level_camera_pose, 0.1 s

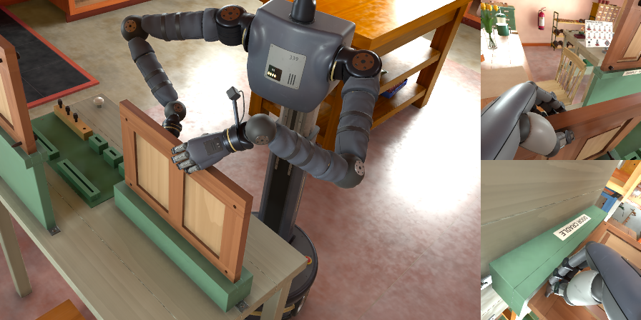R -176 1084 1177, -68 32 -66, 74 32 -59, 0, tips 16 44 124, 24 51 125, 6 50 124, -10 42 58, -22 41 53. L -65 814 969, -49 70 52, 76 6 64, 18, tips 17 -31 124, 22 -65 126, 4 -63 125, -13 -62 121, -27 -60 108. Base. Camera 1194, 6 65 76, 100 -10 0
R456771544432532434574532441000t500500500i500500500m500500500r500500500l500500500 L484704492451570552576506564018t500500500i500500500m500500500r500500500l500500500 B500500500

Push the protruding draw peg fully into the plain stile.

R454771543433533434574532441000t501511496i498495498m499496498l500500499 L483704492451570552576506565003t502468486i499519494m500508496r501505498l500501500
